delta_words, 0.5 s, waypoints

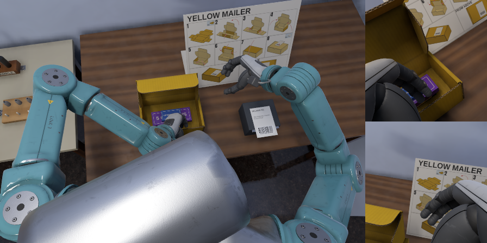R 135 656 360, -57 82 -7, 1 9 100, 48, tips 15 15 125, 21 79 125, 4 78 125. L 13 834 255, 35 93 -11, 2 -12 -99, 51, tips 15 -14 125, 21 -80 126, 5 -80 125. Base. Camera 1736, 1 94 34, 100 -1 0

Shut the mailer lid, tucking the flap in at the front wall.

R right 0 tipaway 0 open 1t500500500i500500500m500500500 L right 0 tipaway 0 open 1t500500500i500500500m500500500 B507487641
